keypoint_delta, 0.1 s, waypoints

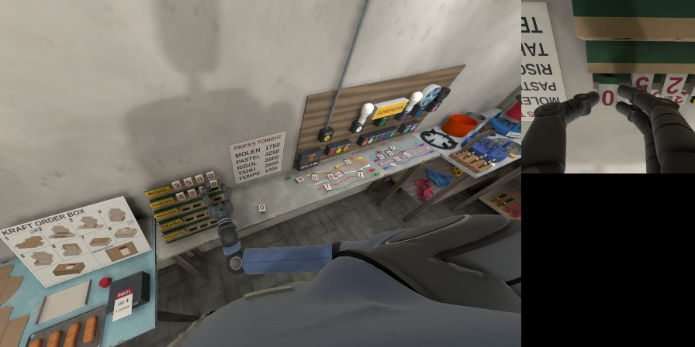R -226 677 509, -37 -10 92, -93 -5 -38, 28, tips 0 -26 176, 15 25 178, -15 25 178. Base. Head -21 49. Camera 885, 0 75 66, 100 0 0

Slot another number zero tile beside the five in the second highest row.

R501500500484501495511503506t500514495i500489497m500489497 B500500499 E501500
